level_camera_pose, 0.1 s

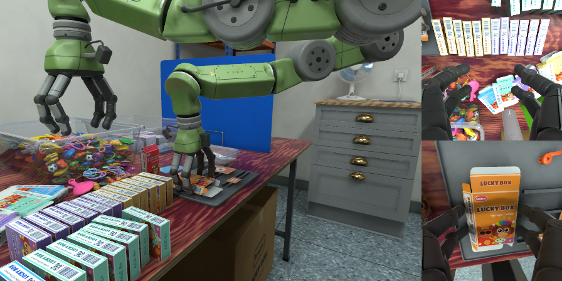R -38 240 642, 8 99 13, 52 -16 84, 75, tips 18 -46 147, 18 45 147, -18 45 147, -18 -46 147. L -245 69 482, 0 100 0, -52 0 -85, 64, tips 19 40 147, 18 -40 147, -18 -40 147, -18 40 146. Base. Camera 269, 0 20 98, 100 -1 0
R490560410508599513552484584075t500500500i500500500m500500500r500500500 L439517370500600500448500415064t500500500i500500500m500500500r500500500 B500500500

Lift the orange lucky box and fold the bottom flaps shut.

R490560410509598515553483583067t500503500i500496500m500496500r500503500
